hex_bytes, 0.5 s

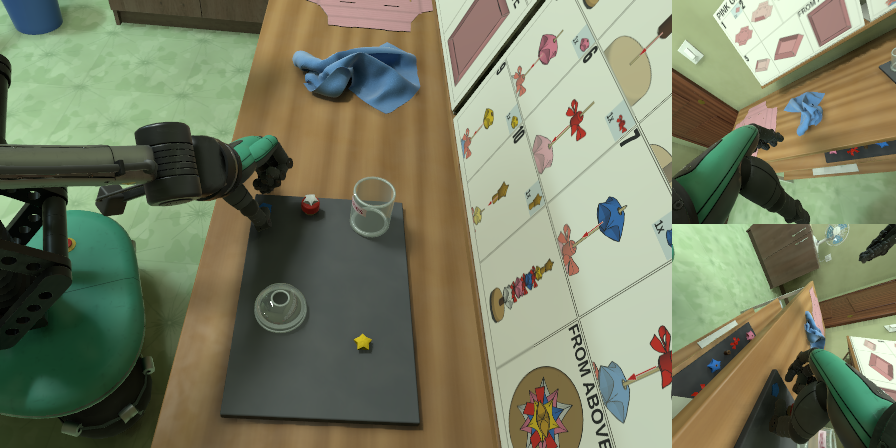R -51 519 466, 50 87 4, -4 -3 100, 16, tips 17 25 107, 17 68 108, 6 44 74, -10 41 66, -21 39 60. L -208 331 766, 0 100 0, -94 0 -34, 96, tips 15 12 123, 21 -106 124, 4 -106 125, -13 -107 122, -28 -104 102. Camera 538, 5 76 64, 100 -6 0

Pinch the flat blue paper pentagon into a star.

85680B858670813525D66800800800800800800800800800800800800800800800800800800800800800000800800800800800800800800800800800800800800800
